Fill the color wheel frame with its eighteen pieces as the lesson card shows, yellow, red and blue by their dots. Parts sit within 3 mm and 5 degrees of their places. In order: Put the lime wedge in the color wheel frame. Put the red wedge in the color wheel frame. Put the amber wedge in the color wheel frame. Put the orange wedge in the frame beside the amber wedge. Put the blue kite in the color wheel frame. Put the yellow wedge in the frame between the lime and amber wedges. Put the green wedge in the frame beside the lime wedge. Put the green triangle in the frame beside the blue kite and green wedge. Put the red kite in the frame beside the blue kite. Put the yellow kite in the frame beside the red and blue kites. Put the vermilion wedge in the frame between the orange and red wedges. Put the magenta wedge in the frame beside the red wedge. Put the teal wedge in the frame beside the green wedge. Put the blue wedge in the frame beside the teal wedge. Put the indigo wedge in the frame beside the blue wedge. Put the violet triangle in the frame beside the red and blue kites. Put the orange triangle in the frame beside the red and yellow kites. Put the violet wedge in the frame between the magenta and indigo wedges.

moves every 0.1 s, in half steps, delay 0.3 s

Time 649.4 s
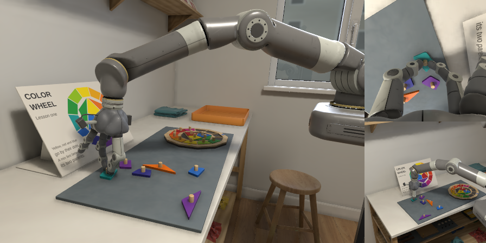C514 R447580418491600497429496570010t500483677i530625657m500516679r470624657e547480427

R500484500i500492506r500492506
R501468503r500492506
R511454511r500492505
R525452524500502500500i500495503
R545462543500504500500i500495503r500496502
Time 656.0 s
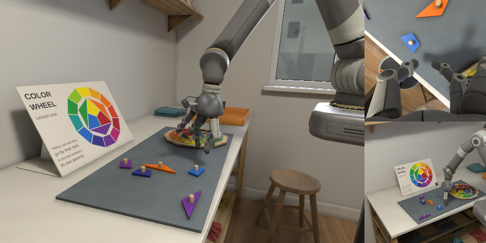C514 R519569440490600500453496588032t500471676i530625657m500526678r470620661e588424435

R495516487r500506494
R500510496
hold
hold
hold
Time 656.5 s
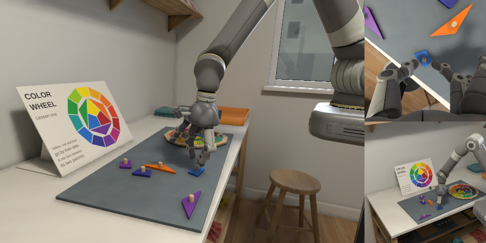C514 R514574428491600500454496589032t500471676i530625657m500526678r470618663e583429427

hold
R499508502t500505500m500495500
R499518502t500506500
R499522502m500494500
R500520500t500506500m500494500
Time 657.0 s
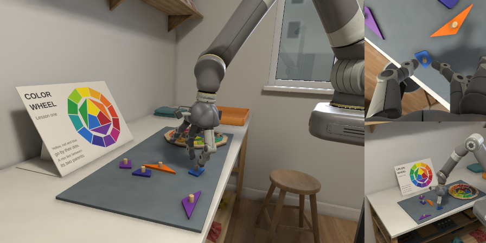C514 R514575428490600500454496589032t500471676i530625657m500526678r470619662e583429427

R500514500t500506500m500494500
R500510500t500506500m500494500
Rt500506500m500494500
Rt500506500m500494500
Rt500502499i500499501m500496498r500505495
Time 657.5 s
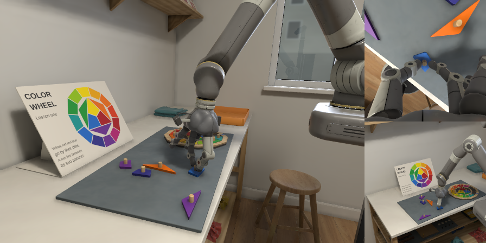C514 R514580428491600500454496589014t500480676i530625657m500517678r470619662e579431427

Rt500503498i500494505m500493497r500502498
Ri500493506r500499501
Rt500506498i500492506m500492497r500498502
R500496500i500492506r500498501
R500484500i500492506r500498501
R501470503i500492505r500498501
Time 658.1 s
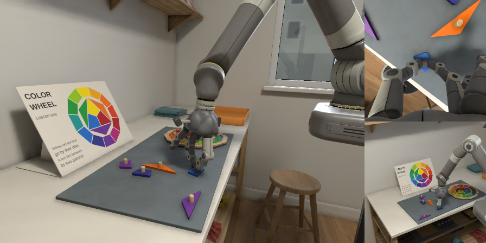C514 R514580428491600500454496589009t500482676i530620661m500514678r470617664e579432427

R505456513500498500500i500493504r500494504
R511452531500494500500
R519464558500488500500i500498502r500494504
R524482582500484500500
R530494602500480500500
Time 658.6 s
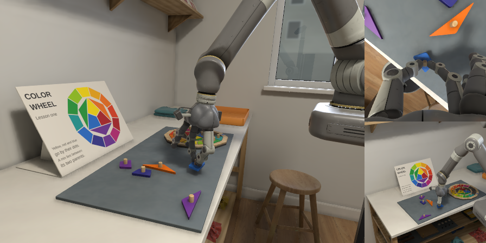C514 R515574429490600500454495588009t500483676i530608669m500514678r470613666e583428428

R535498613498476499500r500498501
R539500619499476497500
R539500619501478498500i500501499r500498501
R538500616500478500500
R537500618500476500500
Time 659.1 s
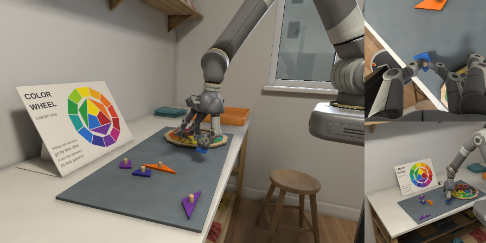C514 R522569453490599498439496579009t500483676i530606671m500514678r470607670e590423442

R536500620501476498500i500499500
R537500618501478498500
R537500618502476501500
R538500616502476501500
R535500613500478500500
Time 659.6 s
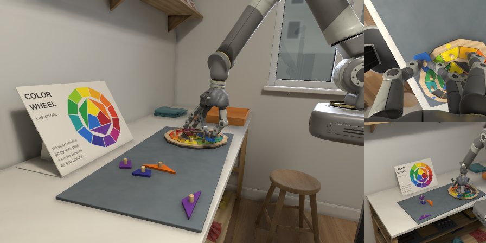C514 R532569486491600496423496563009t500483676i530606671m500514678r470605671e594423461

R533500607500480500500
R528504588503482499500
R519510562503488499500
R509520534500494500500
R505526515
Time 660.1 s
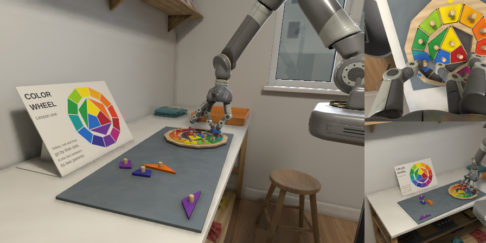C514 R542569518492599494411496545009t500483676i530605671m500514678r470605671e598427478

R502526505502498501500e486512507
R501518498
R499510497
hold
hold
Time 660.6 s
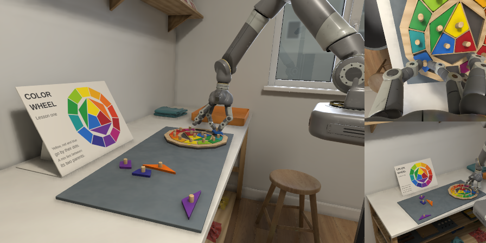C514 R545574527493600493408496538009t500483676i530605671m500514678r470605671e596432485

hold
R500500500500502500500
hold
R501502498
R501504498
R500506500
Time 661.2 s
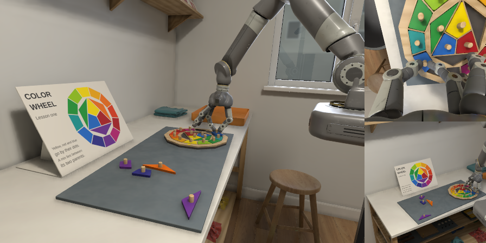C514 R545576527492600494408495539009t500483676i530605671m500514678r470605671e595432485

R500506500
R500508500
R500508500
hold
R500502500
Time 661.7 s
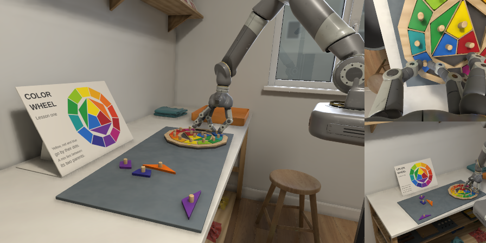C514 R545577527493600494408495539009t500483676i530605671m500514678r470605671e595433485

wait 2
R500500500t500504499m500494498
R500498500t500501499m500498499
R500496500t500499500m500501500
R500492500t500498500m500502500
R500478500t500497500m500503500
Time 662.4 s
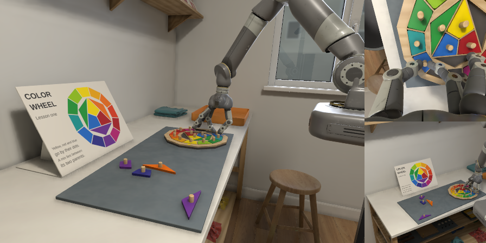C514 R545578527492600494408495539009t500483676i530605671m500514679r470605671e595433486

R499464497t500496500m500504500
R491462485500502500500t500490500i500509494m500510500r500509494
R480468470500506500500i500513491r500514490
R462482447500512500500i500513491r500515490
R446496423498518499500i500509493r500511492
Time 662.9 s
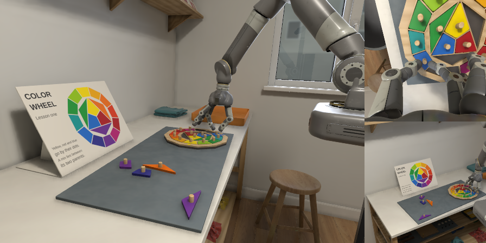C514 R545573527492600494408495539016t500480676i530605671m500518679r470605671e596431484

R432500404498522499500i500507495m500501499r500506495
R425500394500522500500i500505496r500503497
R425500390500522500500
R425500390500524500500i500501499
R424500392500524500500i500501499r500503497
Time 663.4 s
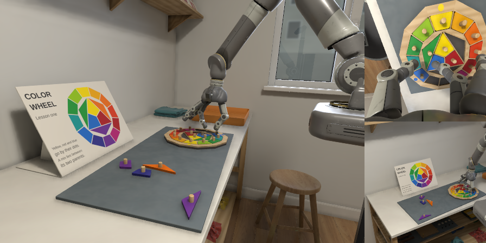C514 R533569510492600495414496551032t500471676i530621660m500526678r470623658e593428473

R424500392500524500500
R425500390500524500500
R425500390499522502500r500503497
R424500392499522502500
R424500392500524500500r500503497
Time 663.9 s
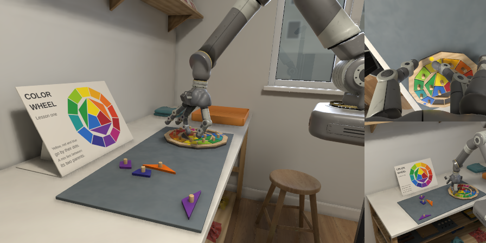C514 R512569479491600497428496570033t500471676i530624657m500527678r470620661e582430456

R425500390500524500500r500503497
R424500392501522503500r500503497
R427500395501522503500
R431504401499522502500
R445516420499516502500
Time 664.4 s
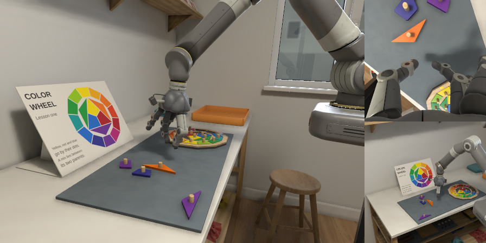C514 R491569448491600499447496584033t500471676i530624657m500527678r470617663e572437437

R461524444499512502500r500506495
R477522468499506502500
R490516487499502502500
R499508497r500505496
Rr500505496
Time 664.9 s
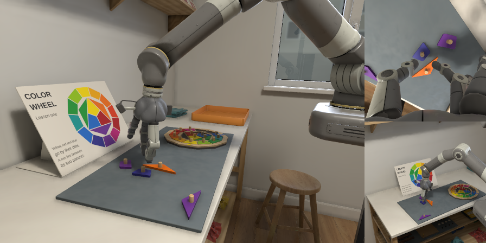C514 R474572424491600501463496593033t500471676i530624657m500527678r470616664e563449422

Rr500505496
Rr500504496
R500502500t500505499m500496500
R500508500t500506499
R497516501t500506500m500496501
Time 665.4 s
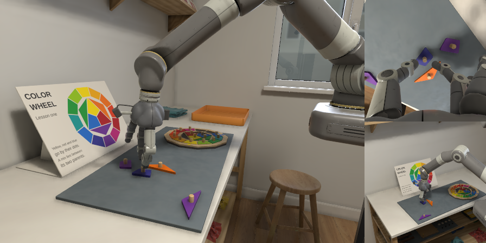C514 R473575422490600501464496593033t500471676i530624657m500527678r470622660e562451421

R497522501t500505500m500496500
R500522500t500504500m500495500
R501514498t500505500m500494500
R502508501t500505500m500495500
Rt500505500m500495500
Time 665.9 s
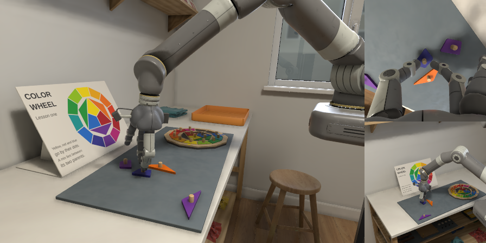C514 R472578422490600501464496593022t500477676i530624657m500522678r470624657e560453421

R500502500t500505500m500495500
R500500500t500499500m500498500
Rt500502499i500498502m500495498r500498502
Rt500503498i500494505m500493497r500494505
Rt500505498i500493506r500493506
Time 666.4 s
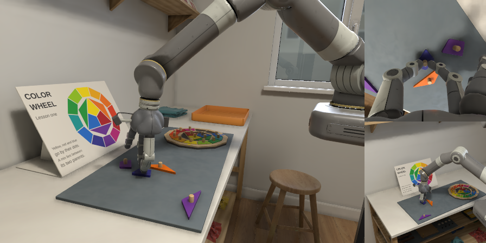C514 R473580422490600501464496593010t500483676i530624657m500516679r470624657e560454421

R500498500i500492506r500492506
R500484500i500492506r500492506
R501468503i500492506r500492506
R508456512500492500500t500504499i500492505r500492505
R516452529500482500500i500493504r500493504
R529464554500468500500
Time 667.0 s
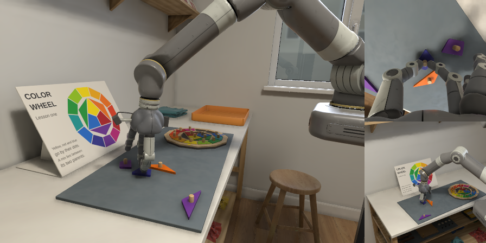C514 R472579422490600501464496593009t500483676i530615665m500515678r470615664e560453421

R542480579501452498500
R553492596501442498500
R559498606500434500500
R562500609498432499500
R563500612499432497500
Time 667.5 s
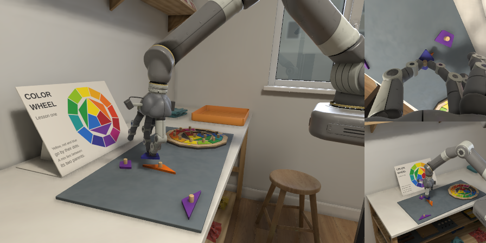C514 R479569434490600499442495581009t500483676i530606670m500515678r470606670e566443431

R561500611501432498500
R562500609500432500500
R562500609498432499500
R561500611499430497500
R561500611501430498500
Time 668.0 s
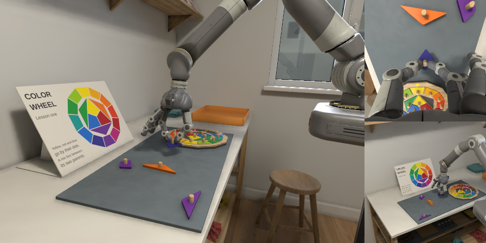C514 R496569464493600493404495529009t500483676i530606670m500515678r470606670e575436455

R560500608501432498500
R560500608501432498500
R560500608500432500500e529508554
R562500609500432500500
R560500608501432498500
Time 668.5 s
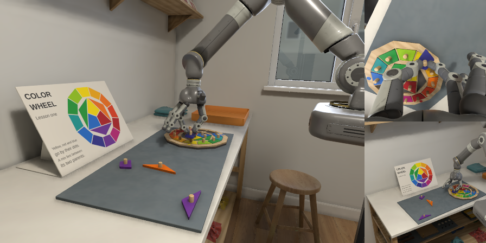C514 R513569495499600490407495462009t500483676i530606670m500515678r470606670e584435477

R559502606501434498500
R556502598500438500500
R546504580500450500500
R532510557502464501500
R519520532503478499500
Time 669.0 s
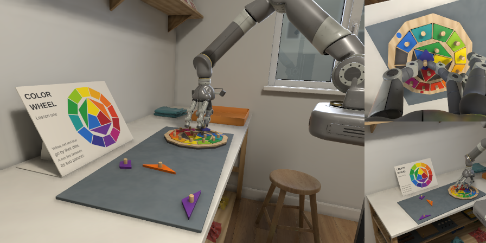C514 R530569525505599491450495413009t500483676i530606670m500515678r470606670e593438492

R508524512
R503524503501498498500
R500520500
hold
R500502500
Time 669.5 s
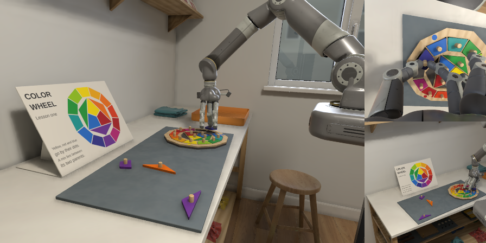C514 R538573539508600494479495402009t500483676i530606670m500515678r470606670e597442500

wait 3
R500500500
R500502500
R500504500
R500506500
R500508500
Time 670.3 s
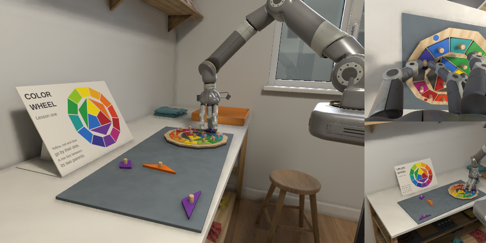C514 R538576539508599494479496402009t500483676i530606670m500515678r470606670e596444501

R500510500
R500508500
R498504499
hold
hold
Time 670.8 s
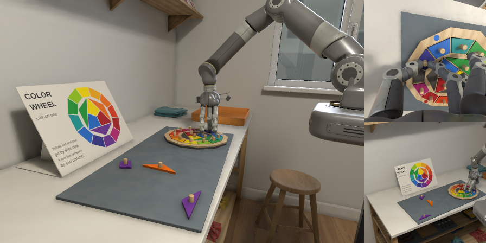C514 R538578539508599494479496402009t500483676i530606670m500515678r470606670e595445501

R500500500t500503499m500495498
R500498500t500501500m500498500
Rt500499500m500501500
R500494500t500498500m500502500
R500476500t500496500m500503500
R499462497t500495500m500504500
R498462484t500491500i500509494m500510500r500509494
R494470467t500492500i500512492r500512492
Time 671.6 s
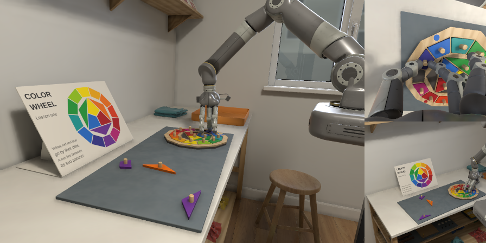C514 R538577539508599494479496402012t500481676i530606670m500517678r470606670e595445501

R489482439i500512492r500512492
R483494412500500500500i500509493r500509493
R478500393i500507494r500507494
R476500383500502500500i500505496r500505496
R477498380
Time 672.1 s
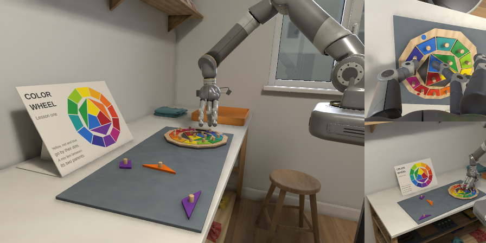C514 R536569529508600494479496402031t500472676i530618662m500526678r470618662e597438495

R477500380i500502499r500502499
R477500380
R477500380
R477500380
R476498379498502499500
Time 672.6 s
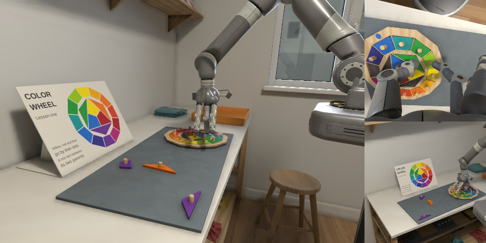C514 R530569496508600494478496403032t500471676i530625657m500527679r470625657e594432482

R476498379
R477500380
R477500380499500502500
R477500380
R477500380
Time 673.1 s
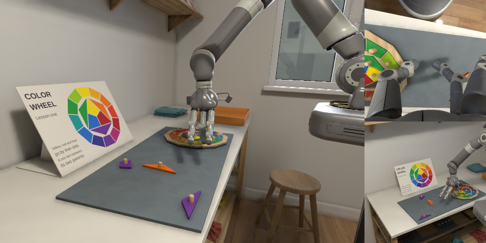C514 R523569462508600494477496403032t500471676i530625657m500527679r470625657e588429469

R477500381498502499500
R477500381
R477500380
R476500379499500502500
R477500380
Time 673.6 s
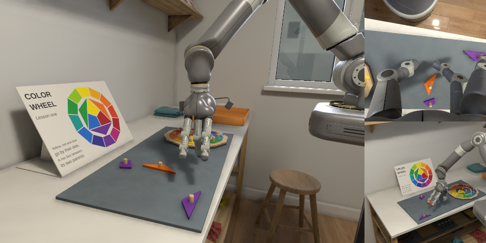C514 R517569428508600494475496403032t500471676i530625657m500527679r470625657e580431456

R478502382
R479504391
R483514412499502502500
R488522436
R493522465
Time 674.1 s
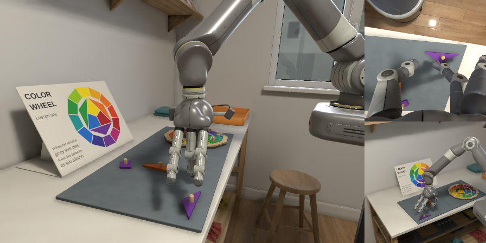C514 R511569394508600494475496403032t500471676i530625657m500527679r470625657e571437440

R497518488
hold
hold
hold
hold
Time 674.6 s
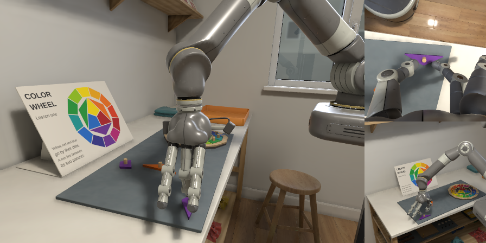C514 R508574382507600494474496403032t500471676i530625657m500527679r470625657e566443432

R502510501t500505500m500494500
R502520501
R500522500t500505500m500494500
R500520500t500505500m500494500
R500514500t500505500m500494500
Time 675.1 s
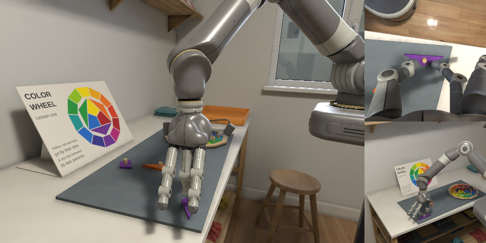C514 R509576382507600494474496403028t500473676i530625657m500524679r470625657e565444432

R500510500t500505500m500494500
Rt500505500m500494500
Rt500505500m500494500
Rt500501500m500497499
Rt500504498i500498502m500493496r500498502
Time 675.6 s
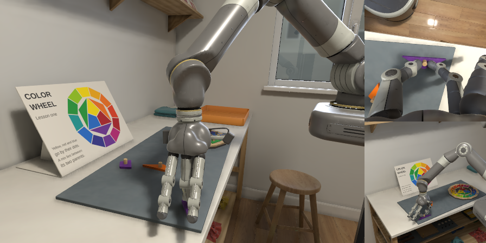C514 R508580382507600494474496403012t500480676i530625657m500515679r470625657e563446431

Ri500494505r500494505
Rt500506498i500493506m500492497r500492506
R502496501i500493506r500493506
R502484501i500493505r500492506
R500470504i500496503r500492506
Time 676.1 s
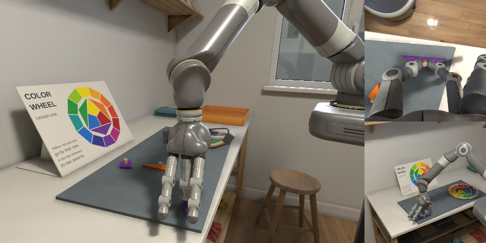C514 R508580382507600494474496403009t500482676i530621660m500514678r470621660e563446431

R500456515500504500500i500497502r500496503
R501450533500510500500i500496503r500497502
R506464561499518497500
R509482591499526497500
R511494613500532500500
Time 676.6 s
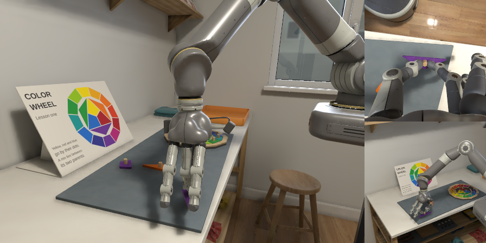C514 R509573385506600494472496404009t500482676i530613666m500514678r470611668e566443433

R514498625500536500500i500500499r500499501
R515500628501538498500
R512500629501538498500i500499500r500499500
R512500629501536498500i500496502r500502498
R514500630501536498500r500501499
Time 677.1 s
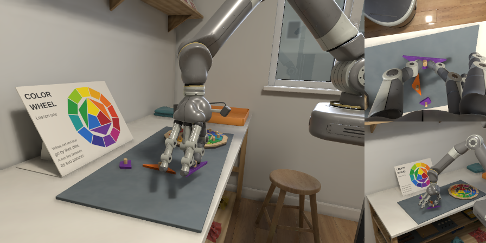C514 R512569413505600491446495416009t500482676i530609669m500514678r470609669e575434445

R514500630500538500500r500497501
R513500627502538501500
R512498629503538499500
R512500629501538498500
R513502627500536500500
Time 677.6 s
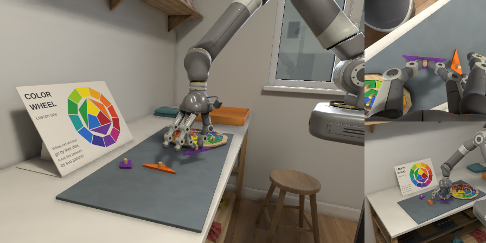C514 R515569449502599490419495441009t500482676i530606670m500514678r470607670e582430459

R515500628502536501500e511506535
R515498628502538501500e507510535
R511500627500538500500e504514541
R512502629500536500500
R513500627502536501500
